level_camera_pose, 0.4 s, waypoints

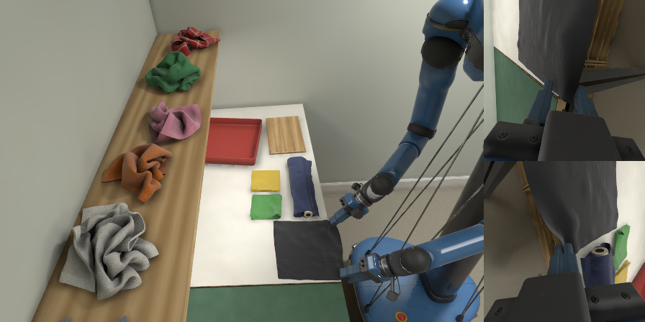R 257 1080 809, -70 70 -13, -71 -71 1, 2. L 261 1086 592, -77 62 15, 62 78 -1, 36. Base. Camera 1855, -5 68 73, 100 8 0
R564770452430570487429429501002 L565772398423562515562578499036 B500500500

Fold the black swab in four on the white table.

R564770452430570487429429501000 L563772398420558515558581500036
